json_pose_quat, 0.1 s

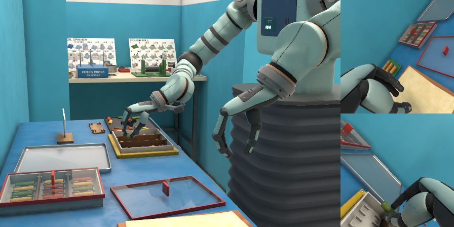R 487 -89 855, 36 0 -93, 93 -3 36, 2, tips 13 28 104, 13 50 105, 5 36 61. L 388 431 963, 0 0 -100, -98 17 0, 22, tips 13 -22 105, 17 -56 106, 3 -57 105. Base. Camera 672 1022 1166, -26 -94 -22, -96 26 2
{"right": {"position": [0.487, -0.089, 0.855], "rotation": [0.126, 0.706, 0.683, 0.134], "gripper": 0.002, "thumb": [0.013, 0.028, 0.104], "index": [0.013, 0.050, 0.105], "middle": [0.005, 0.036, 0.061]}, "left": {"position": [0.388, 0.431, 0.963], "rotation": [0.002, 0.643, -0.766, 0.001], "gripper": 0.022, "thumb": [0.013, -0.022, 0.105], "index": [0.017, -0.056, 0.106], "middle": [0.003, -0.057, 0.105]}, "base": [0.000, 0.000, 0.000]}

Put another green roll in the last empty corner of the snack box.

{"right": {"position": [0.490, -0.074, 0.832], "rotation": [0.131, 0.704, 0.684, 0.137], "gripper": 0.001, "thumb": [0.013, 0.029, 0.103], "index": [0.013, 0.049, 0.105], "middle": [0.005, 0.037, 0.061]}, "left": {"position": [0.388, 0.430, 0.963], "rotation": [0.001, 0.643, -0.766, 0.001]}}
